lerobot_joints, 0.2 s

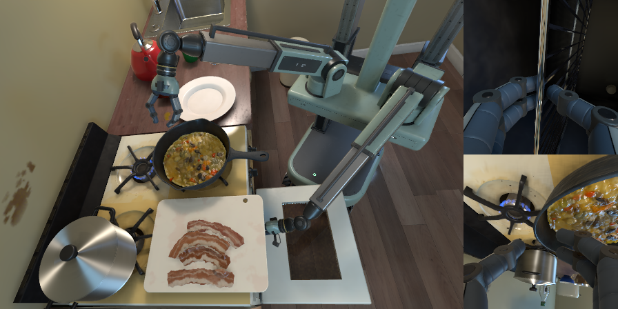R joints 35 118 249 27 -87 -144, 693 -481 1050, 64 11 -76, -36 92 -17, 34, tips 0 -26 146, 12 25 147, -12 25 147. L joints -13 60 250 88 -37 73, 745 -145 494, 52 -75 -41, 24 -34 91, 3, tips 0 15 144, 12 -5 145, -12 -4 146. Torso joints 415. Camera 935 82 1623, -36 -41 -84, -57 81 -15
{"right_j1.pos": 34.6, "right_j2.pos": 117.7, "right_j3.pos": 249.0, "right_j4.pos": 26.8, "right_j5.pos": -86.7, "right_j6.pos": -143.6, "right_grip.pos": 27, "right_thumb_x.pos": 0.0, "right_thumb_y.pos": -26.5, "right_thumb_z.pos": 145.7, "right_index_x.pos": 11.5, "right_index_y.pos": 25.1, "right_index_z.pos": 146.6, "right_middle_x.pos": -11.5, "right_middle_y.pos": 25.1, "right_middle_z.pos": 146.6, "left_j1.pos": -13.2, "left_j2.pos": 60.5, "left_j3.pos": 249.8, "left_j4.pos": 87.8, "left_j5.pos": -37.4, "left_j6.pos": 72.9, "left_grip.pos": 2, "left_thumb_x.pos": 0.0, "left_thumb_y.pos": 15.4, "left_thumb_z.pos": 144.0, "left_index_x.pos": 11.5, "left_index_y.pos": -4.7, "left_index_z.pos": 145.1, "left_middle_x.pos": -11.5, "left_middle_y.pos": -4.5, "left_middle_z.pos": 145.6, "t1.pos": 415.2}

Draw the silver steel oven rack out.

{"right_j1.pos": 34.6, "right_j2.pos": 117.8, "right_j3.pos": 249.2, "right_j4.pos": 26.8, "right_j5.pos": -86.7, "right_j6.pos": -143.6, "right_grip.pos": 27, "right_thumb_x.pos": 0.0, "right_thumb_y.pos": -26.4, "right_thumb_z.pos": 145.8, "right_index_x.pos": 11.5, "right_index_y.pos": 24.9, "right_index_z.pos": 146.8, "right_middle_x.pos": -11.5, "right_middle_y.pos": 24.9, "right_middle_z.pos": 146.8, "left_j1.pos": -8.5, "left_j2.pos": 58.3, "left_j3.pos": 209.6, "left_j4.pos": 87.5, "left_j5.pos": -41.2, "left_j6.pos": 69.6, "left_grip.pos": 0, "left_thumb_x.pos": 0.0, "left_thumb_y.pos": -13.2, "left_thumb_z.pos": 128.0, "left_index_x.pos": 11.5, "left_index_y.pos": 15.7, "left_index_z.pos": 133.6, "left_middle_x.pos": -11.5, "left_middle_y.pos": 17.3, "left_middle_z.pos": 133.4, "t1.pos": 414.9}
